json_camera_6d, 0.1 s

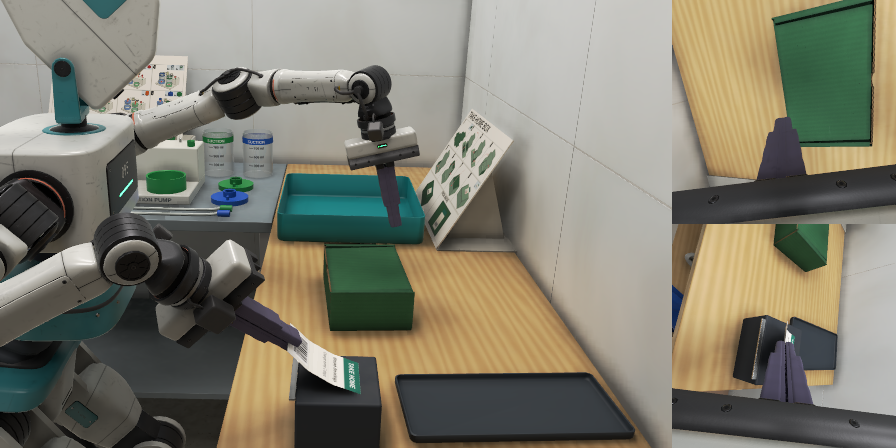R -62 148 862, 61 47 63, 73 -65 -22, 0. L 112 -9 1266, 20 92 34, -98 21 0, 0. Camera 564, 3 -94 -33
{"right": {"position": [-0.062, 0.148, 0.862], "rotation": [-0.308, -0.596, 0.742, 0.728, -0.649, -0.219], "gripper": 0.000}, "left": {"position": [0.112, -0.009, 1.266], "rotation": [0.069, 0.330, -0.941, -0.977, 0.213, 0.003], "gripper": 0.000}}

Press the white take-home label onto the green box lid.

{"right": {"position": [-0.057, 0.126, 0.854], "rotation": [-0.308, -0.596, 0.742, 0.727, -0.650, -0.220], "gripper": 0.000}, "left": {"position": [0.112, -0.010, 1.266], "rotation": [0.069, 0.330, -0.941, -0.977, 0.212, 0.003], "gripper": 0.000}}
